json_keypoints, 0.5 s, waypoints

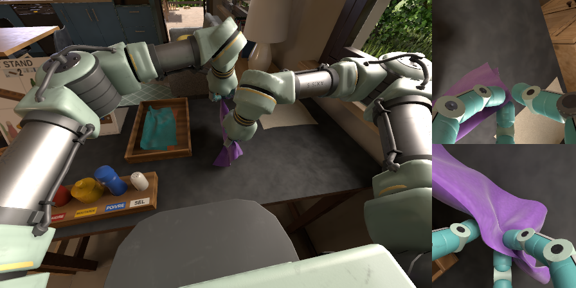R 452 -131 96, 38 5 -92, -89 -26 -38, 17, tips 0 -33 146, 8 2 146, -8 3 146. L 601 -122 169, 53 -10 -84, 85 6 53, 7, tips 0 17 147, 8 -3 146, -8 -3 146. Base. Head -10 48. Camera 104 -15 478, 65 -12 -75, -17 -98 0
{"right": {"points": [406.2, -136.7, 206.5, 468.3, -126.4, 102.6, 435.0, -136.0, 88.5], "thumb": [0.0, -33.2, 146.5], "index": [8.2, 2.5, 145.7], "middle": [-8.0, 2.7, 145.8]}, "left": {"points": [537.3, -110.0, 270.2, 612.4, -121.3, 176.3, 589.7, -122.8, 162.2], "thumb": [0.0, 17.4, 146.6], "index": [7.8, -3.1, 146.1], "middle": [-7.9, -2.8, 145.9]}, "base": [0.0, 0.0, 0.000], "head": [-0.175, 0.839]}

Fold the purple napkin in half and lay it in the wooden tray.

{"right": {"points": [418.9, -165.1, 179.4, 473.8, -159.3, 72.3, 453.6, -164.9, 64.0], "thumb": [0.0, -33.1, 146.9], "index": [3.6, 1.8, 143.7], "middle": [-4.3, 2.2, 144.4]}, "left": {"points": [552.4, -140.1, 239.7, 624.3, -153.0, 144.0, 607.3, -154.1, 133.5], "thumb": [0.0, 17.2, 145.8], "index": [4.4, -2.3, 144.6], "middle": [-4.1, -2.4, 144.3]}, "base": [0.0, 0.1, 0.000], "head": [-0.176, 0.839]}
